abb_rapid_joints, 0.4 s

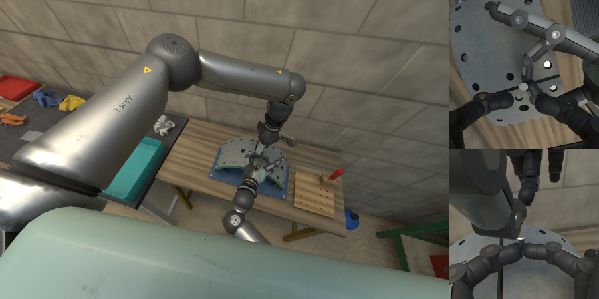R joints -6 2 -53 96 68 -5 87, 526 -84 1038, 96 -26 -13, -26 -97 2, 0, tips 0 -11 129, 23 86 142, 0 6 131, -23 78 145. L joints 97 -7 -112 73 -70 13 141, 524 -84 1081, 0 1 -100, -86 50 0, 20, tips 0 20 129, 23 -103 129, 0 -18 131, -23 -101 131. Torso joints 933. Base. Head 10 56. Camera 125 12 1647, 55 10 -83, 17 -98 0
T_ROB_R: MoveAbsJ [-5.6,2.5,-52.6,96.3,68.1,-5.1,86.8], vmax, fine, tool0;
T_ROB_R: g_MoveTo 0.0;
T_ROB_R: Set_thumb [0.0,-11.3,129.3];
T_ROB_R: Set_index [23.0,85.8,142.0];
T_ROB_R: Set_middle [0.0,6.3,130.9];
T_ROB_R: Set_ring [-23.0,78.3,144.9];
T_ROB_L: MoveAbsJ [97.0,-7.0,-111.9,73.2,-70.3,12.7,140.9], vmax, fine, tool0;
T_ROB_L: g_MoveTo 20.4;
T_ROB_L: Set_thumb [0.0,20.1,129.2];
T_ROB_L: Set_index [23.0,-102.7,129.1];
T_ROB_L: Set_middle [0.0,-18.0,130.7];
T_ROB_L: Set_ring [-23.0,-100.9,130.8];
Set_torso [932.6];
Set_base [0.0,0.0,0.0];
Set_head [9.9,56.0];

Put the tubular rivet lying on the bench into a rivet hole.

T_ROB_R: g_MoveTo 0.4;
T_ROB_R: Set_thumb [0.0,-5.4,126.2];
T_ROB_R: Set_index [23.0,85.7,142.0];
T_ROB_R: Set_middle [0.0,-4.6,124.0];
T_ROB_R: Set_ring [-23.0,78.4,144.8];
T_ROB_L: MoveAbsJ [94.0,-7.1,-113.1,69.7,-68.6,13.6,138.0], vmax, fine, tool0;
T_ROB_L: g_MoveTo 20.5;
T_ROB_L: Set_thumb [0.0,20.8,128.5];
T_ROB_L: Set_index [23.0,-102.8,129.4];
T_ROB_L: Set_middle [0.0,-18.2,130.9];
T_ROB_L: Set_ring [-23.0,-102.9,128.9];
Set_base [0.0,0.2,0.0];
